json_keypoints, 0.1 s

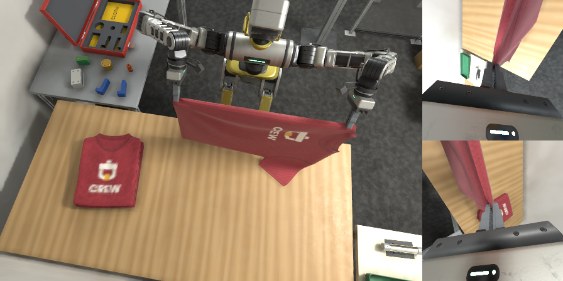R 429 -284 1199, 55 1 -83, 83 2 55, 4. L 422 353 1198, 55 1 -83, -83 -1 -55, 4. Base. Camera 926 -69 2104, -36 -6 -93, -18 98 1
{"right": {"points": [362.8, -284.6, 1299.1, 419.4, -283.9, 1192.6, 439.1, -283.5, 1205.8]}, "left": {"points": [355.2, 352.1, 1298.3, 411.7, 352.6, 1191.8, 431.4, 352.8, 1204.9]}, "base": [0.0, 0.0, 0.000]}

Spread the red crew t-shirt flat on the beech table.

{"right": {"points": [337.1, -296.6, 1317.8, 401.6, -296.1, 1216.1, 418.8, -296.0, 1229.3]}, "left": {"points": [329.4, 340.8, 1318.1, 393.5, 341.6, 1216.1, 411.1, 341.8, 1229.6]}}
